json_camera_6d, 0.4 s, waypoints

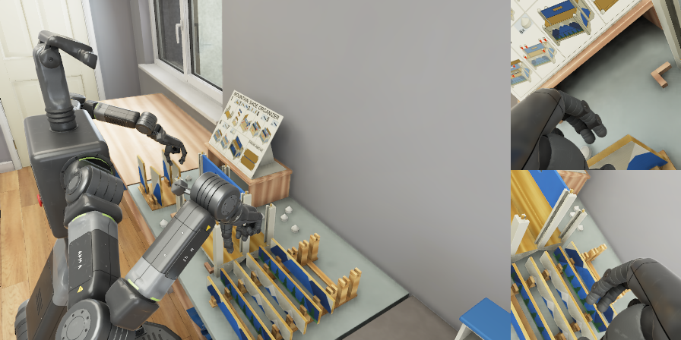R -45 168 837, -4 87 49, 47 -42 78, 36, tips 15 22 124, 24 72 126, 6 72 125, -10 40 66, -21 39 59. L -350 -36 1562, -4 87 49, -85 23 -48, 30, tips 15 -24 124, 24 -69 126, 6 -70 125, -10 -40 66, -21 -39 60. Base. Camera 1719, 4 -87 -49
{"right": {"position": [-0.045, 0.168, 0.837], "rotation": [-0.883, -0.259, 0.391, 0.468, -0.422, 0.777], "gripper": 0.036, "thumb": [0.015, 0.022, 0.124], "index": [0.024, 0.072, 0.126], "middle": [0.006, 0.072, 0.125], "ring": [-0.010, 0.040, 0.066], "little": [-0.021, 0.039, 0.059]}, "left": {"position": [-0.350, -0.036, 1.562], "rotation": [0.532, 0.435, -0.726, -0.845, 0.230, -0.482], "gripper": 0.030, "thumb": [0.015, -0.024, 0.124], "index": [0.024, -0.069, 0.126], "middle": [0.006, -0.070, 0.125], "ring": [-0.010, -0.040, 0.066], "little": [-0.021, -0.039, 0.060]}, "base": [0.000, 0.000, 0.000]}

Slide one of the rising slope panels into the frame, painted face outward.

{"right": {"position": [-0.046, 0.168, 0.837], "rotation": [-0.883, -0.259, 0.391, 0.468, -0.423, 0.776], "gripper": 0.036, "thumb": [0.015, 0.022, 0.124], "index": [0.023, 0.073, 0.126], "middle": [0.006, 0.072, 0.125], "ring": [-0.010, 0.040, 0.065], "little": [-0.021, 0.039, 0.059]}, "left": {"position": [-0.352, -0.012, 1.577], "rotation": [0.533, 0.435, -0.726, -0.845, 0.230, -0.483], "gripper": 0.015, "thumb": [0.015, -0.031, 0.124], "index": [0.024, -0.059, 0.126], "middle": [0.006, -0.062, 0.125], "ring": [-0.010, -0.040, 0.066], "little": [-0.021, -0.039, 0.060]}, "base": [0.000, 0.000, 0.000]}
